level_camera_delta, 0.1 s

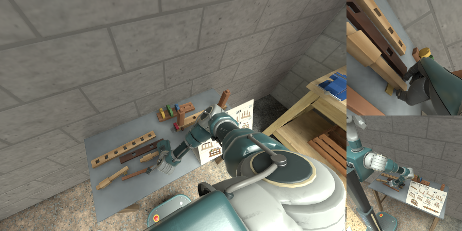R -49 843 316, 23 93 30, -45 -17 88, 8, tips 15 29 125, 16 60 126, 7 44 74, -10 41 66, -21 39 59. Base. Head -27 56. Camera 866, 0 83 56, 100 0 0

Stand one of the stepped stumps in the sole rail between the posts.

R499495500499500500492t500506498i500494498m500500498r500500498l500500497 B500500500
